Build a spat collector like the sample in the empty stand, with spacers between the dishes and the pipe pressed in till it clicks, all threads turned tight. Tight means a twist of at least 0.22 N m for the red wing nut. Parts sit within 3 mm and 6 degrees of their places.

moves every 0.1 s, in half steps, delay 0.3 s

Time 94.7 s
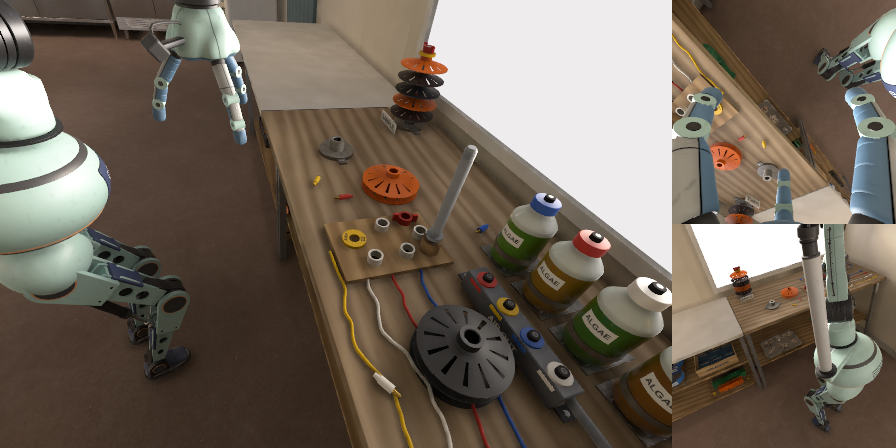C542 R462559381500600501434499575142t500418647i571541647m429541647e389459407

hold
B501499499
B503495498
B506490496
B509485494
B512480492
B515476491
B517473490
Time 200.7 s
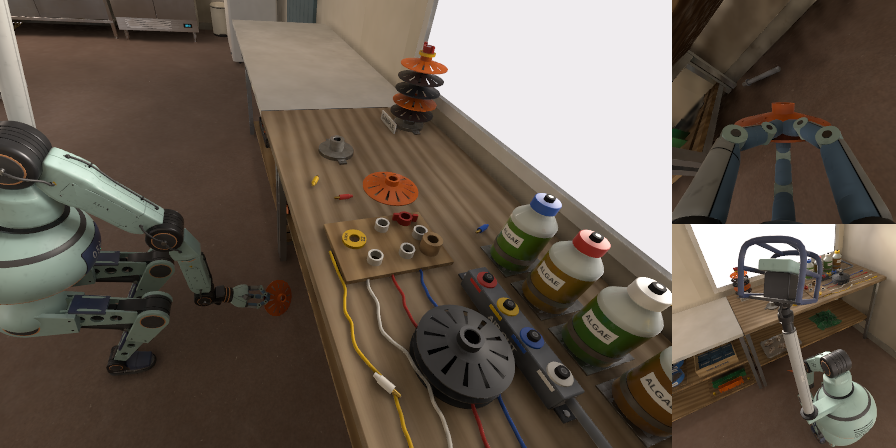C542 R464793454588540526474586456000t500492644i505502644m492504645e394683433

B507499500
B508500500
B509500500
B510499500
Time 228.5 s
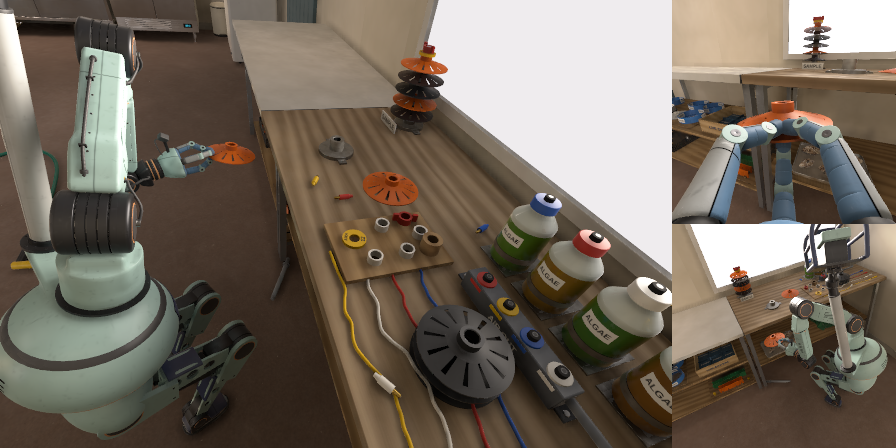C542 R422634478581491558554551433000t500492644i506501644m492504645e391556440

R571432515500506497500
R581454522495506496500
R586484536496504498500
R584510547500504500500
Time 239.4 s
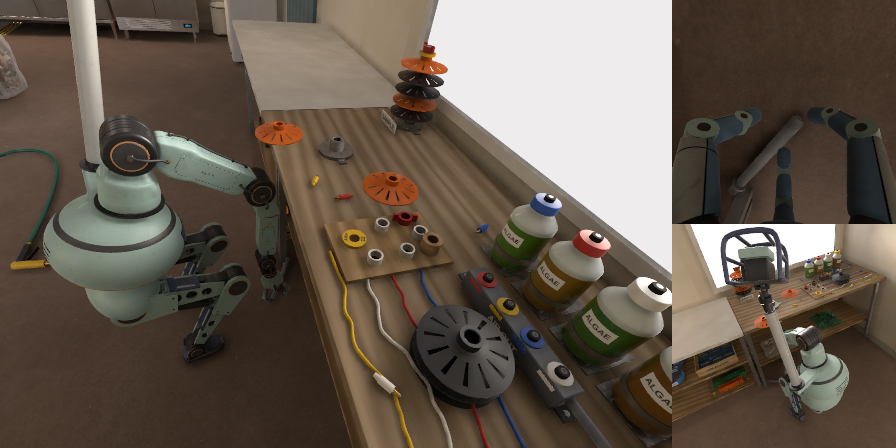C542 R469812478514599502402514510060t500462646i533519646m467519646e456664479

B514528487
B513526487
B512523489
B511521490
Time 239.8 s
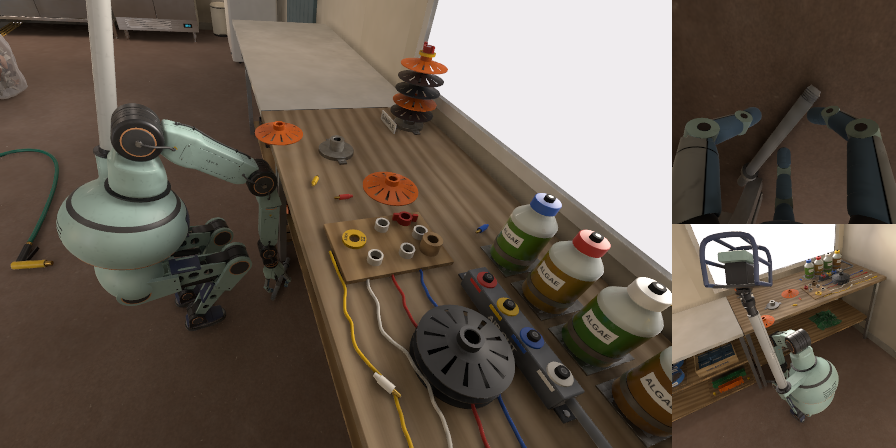C542 R469812490514599502402514515060t500462646i533519646m467519646e456664491

B509518492
B508515493
B506512495
B504508496
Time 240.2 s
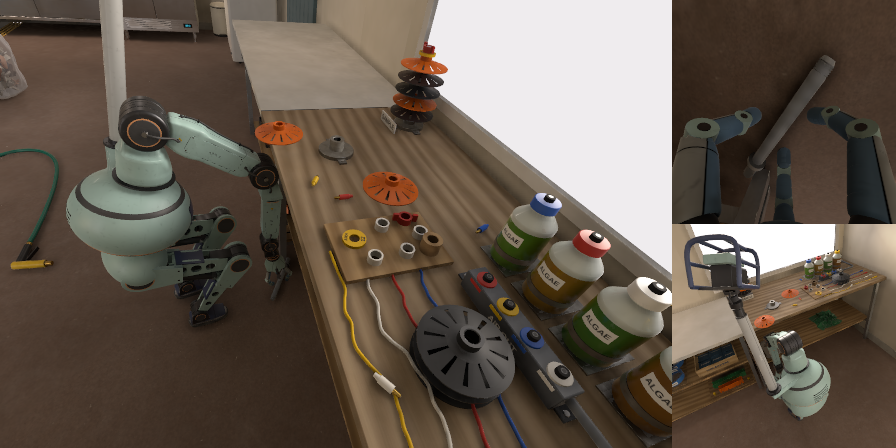C542 R470812498514599501403514518060t500462646i533519646m467519646e456664499

B502505497
hold
hold
R500502500
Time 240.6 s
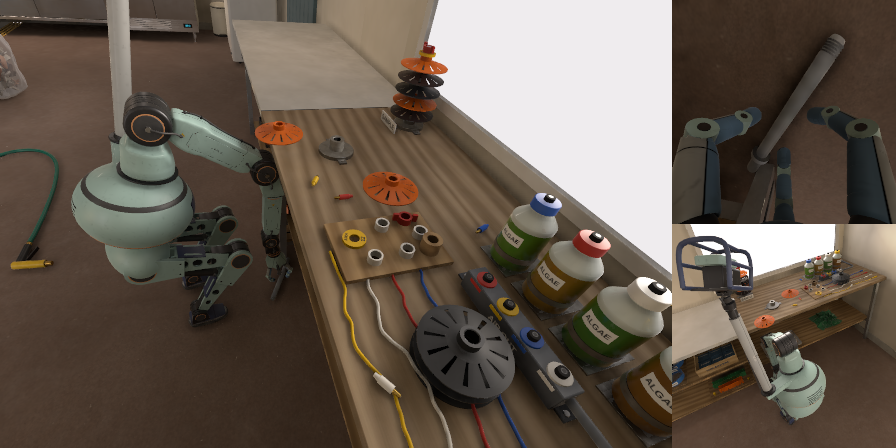C542 R470812502515599501403514519060t500462646i533519646m467519646e457664503

R496514501
R494526502
R495532504
R494536502
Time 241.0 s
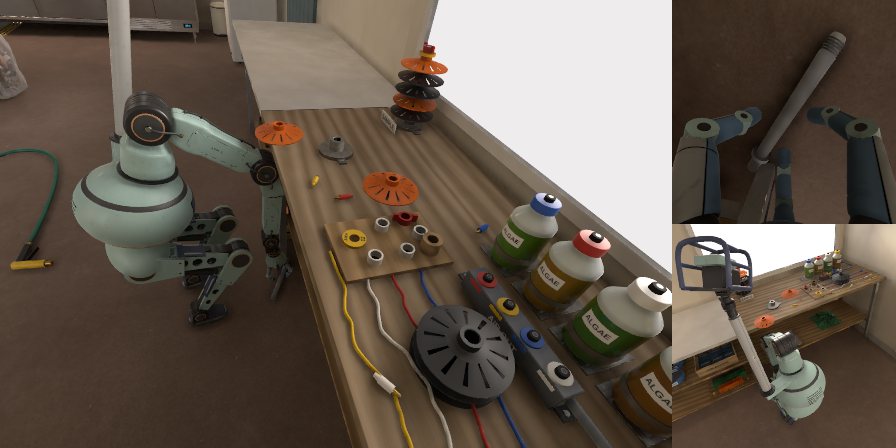C542 R470813502515599501403514520060t500462646i533519646m467519646e456666502

R497534500
R500528500
R500516500
hold
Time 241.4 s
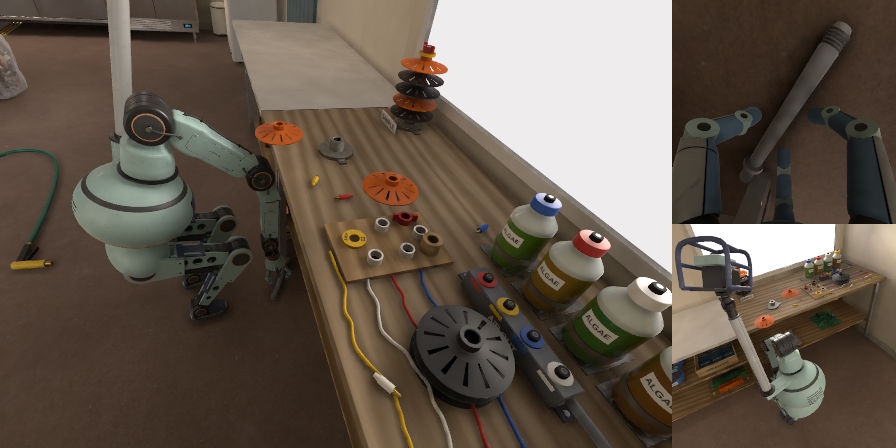C542 R468820503514599501403514519060t500462646i533519646m467519646e450673501

hold
Rt500505500i496497500m505497500
Rt500511500i491494500m510494500
Rt500511500i490494500m510494500
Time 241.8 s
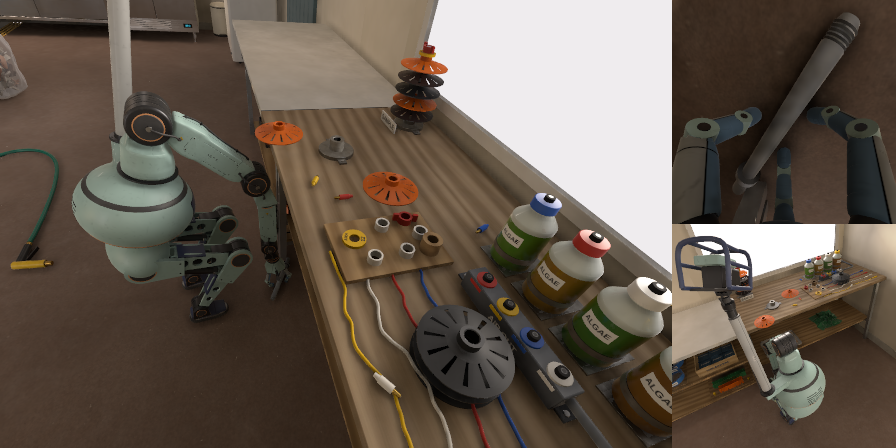C542 R468823503514599501403514520060t500462646i533519646m467519646e448676500

Rt500511500i490495500m510494500
Rt500509500i491495500m509495500
Rt500507498i492495497m509495497
Rt500516492i480488489m521488488
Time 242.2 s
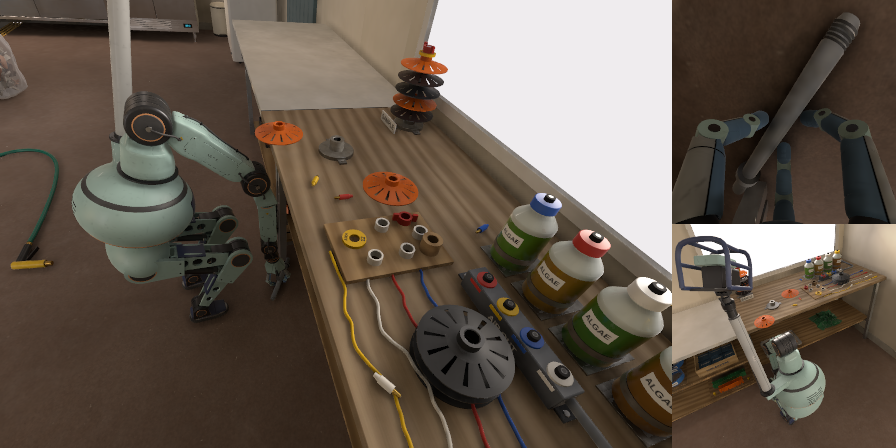C542 R468823503514599501403514520036t500474646i523513646m477513647e448676500

Rt500526485i470482478m531482477
Rt500526485i472482479m528482478
Rt500528484i478483482m522482482
Ri481483484
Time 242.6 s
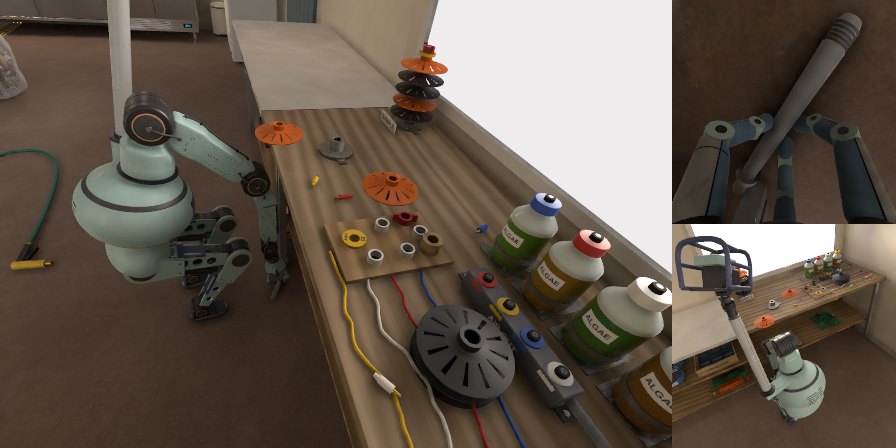C542 R468823503514599501403514520016t500479646i509510641m492510641e448676500

hold
hold
R500488497
R500476493
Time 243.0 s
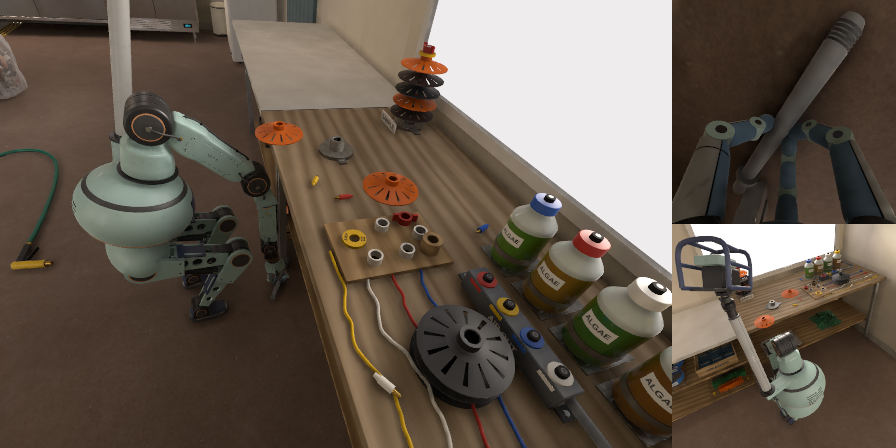C542 R468823503514599501403514520013t500479645i506510641m495510641e448676500

R499474486
R497476480
R498478477
R499478476
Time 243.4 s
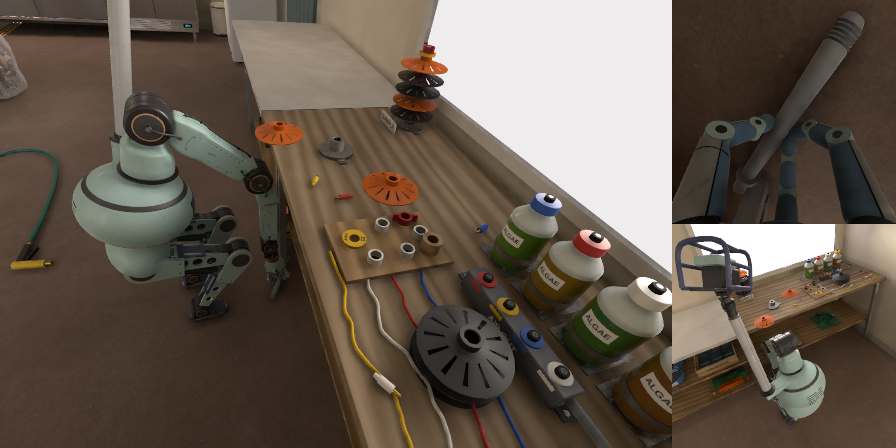C542 R468819501515599501403514520013t500479645i506510641m495510641e452671500

R498480477
R499482481
R498490487
hold
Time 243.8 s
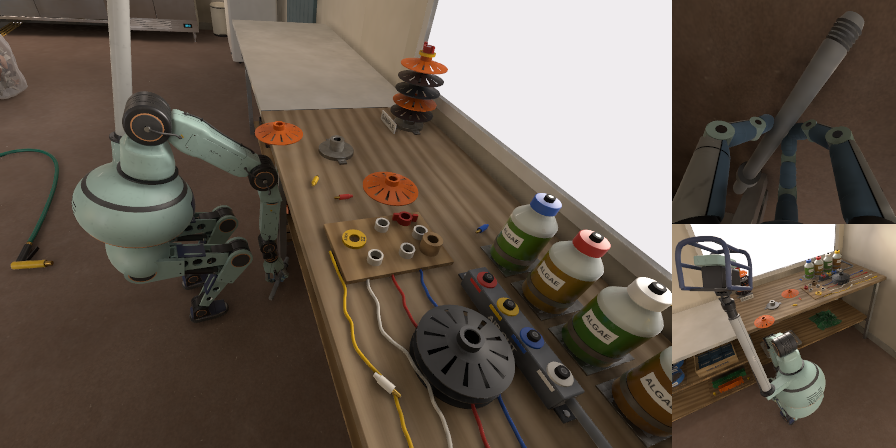C542 R468815496515599501403514520013t500479645i506510641m495510641e457666498

hold
hold
B498499501
B491493506
B482486512
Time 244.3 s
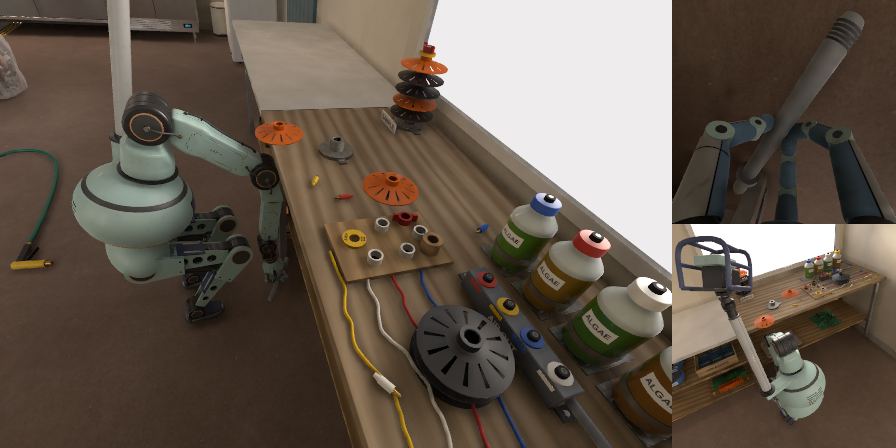C542 R467813494515599501403514520013t500479645i506510641m495510641e458665497

B473478518
B466473522
B462469525
B459467527
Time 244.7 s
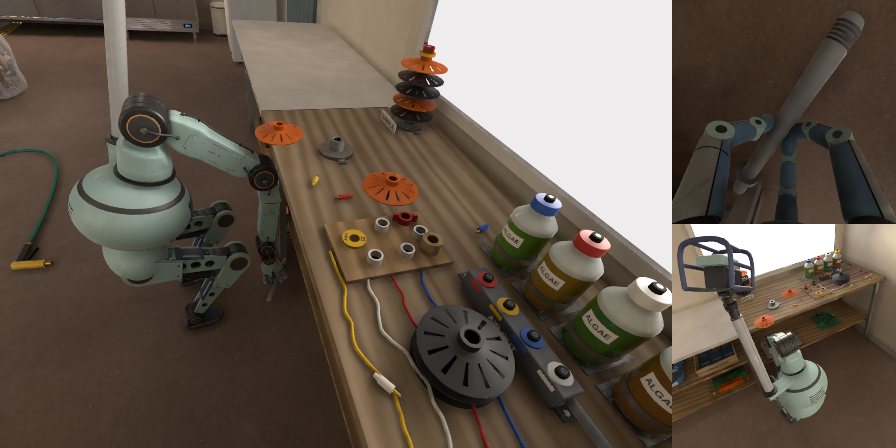C542 R464813490514599501402514517013t500479645i506510641m495510641e454665491

B459467528
B461469526
B466473523
B473478518
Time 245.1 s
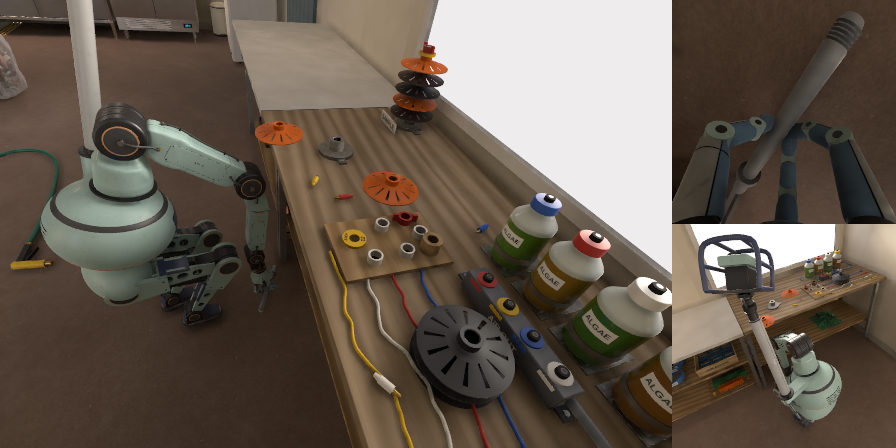C542 R455813476514599502401514509013t500479645i506510641m495510641e444665476

B481484513
B490492507
hold
hold
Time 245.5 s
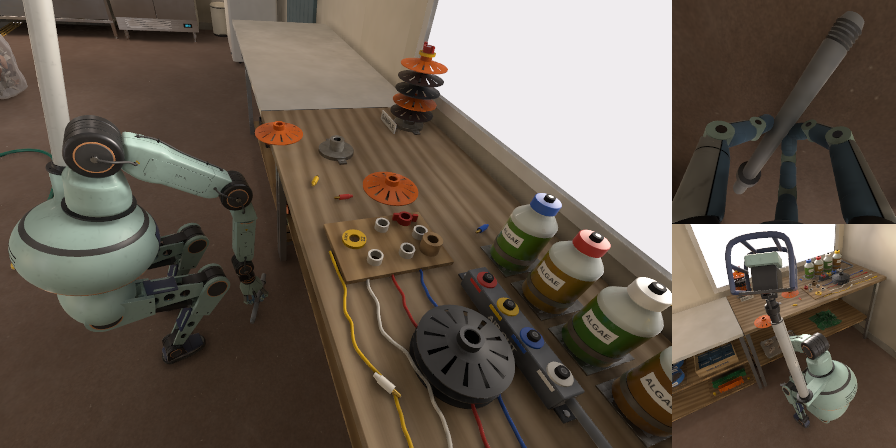C542 R448813463514599504401514503013t500479645i506510641m495510641e438665464

hold
hold
hold
R499494508500498500500
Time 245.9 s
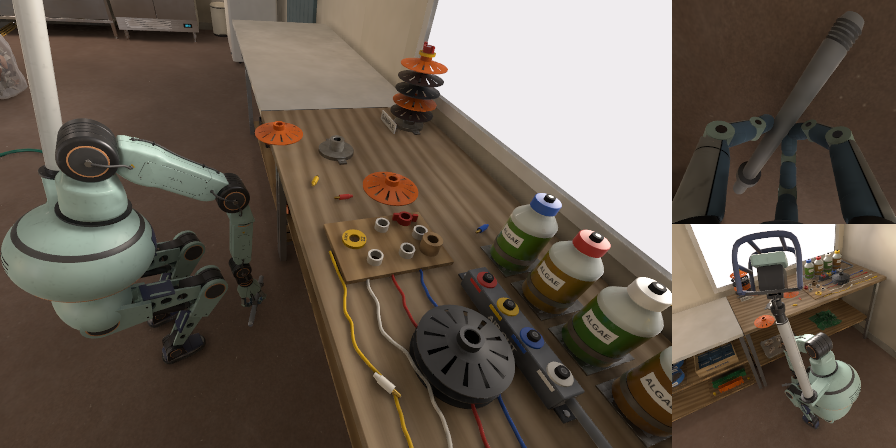C542 R447813462514599503401514502013t500479645i506510641m495510641e437665464

R494484519500494503500
R492470536501490504500
R487456550499488506500
R482446563499484506500
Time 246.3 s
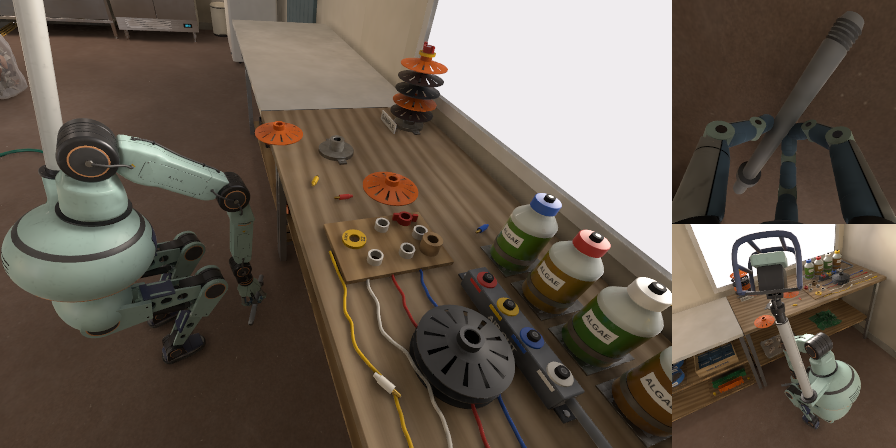C542 R447812464513599504401513500013t500479645i506510641m495510641e438663465

R479438573499482506500
R479434575500482507500
R477430577500482507500
R475432573500484507500
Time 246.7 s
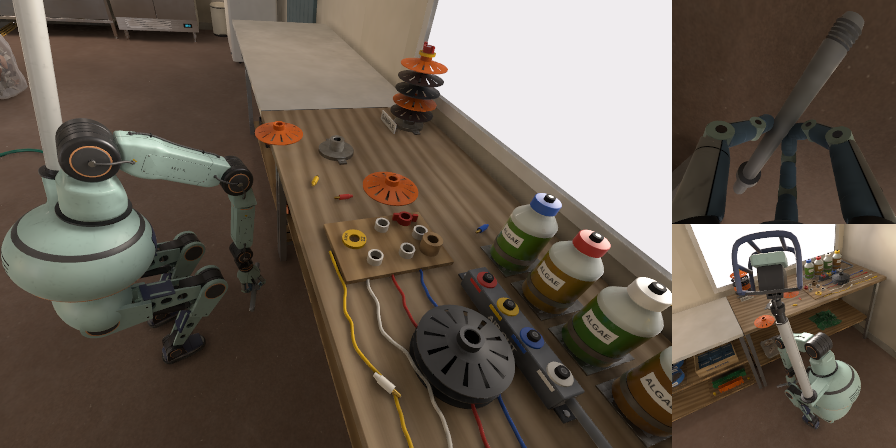C542 R443800477509599505401510489013t500479645i506510641m495510641e438652477

R472434573500484507500
R470432570501482504500
R467430569501482504500
R464430566499484506500
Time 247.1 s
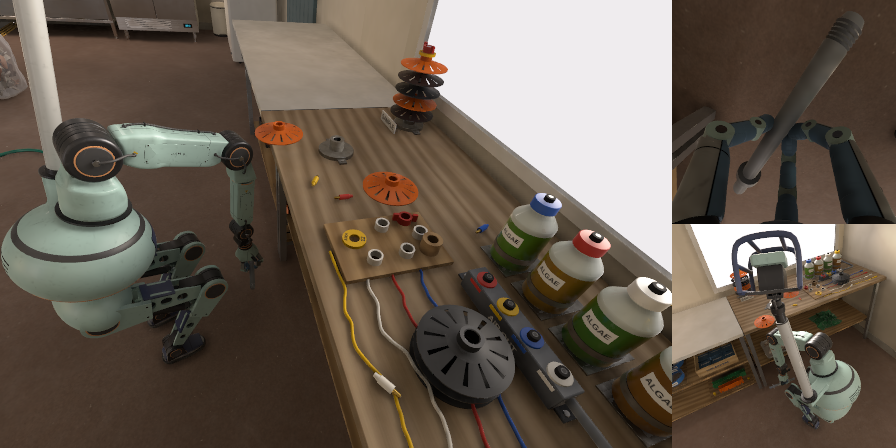C542 R437785494504600506403505476013t500479645i506510641m495510641e435636489

R462426563499484506500
R457424556499486508500
R456422552499488508500
R452418543496492508500
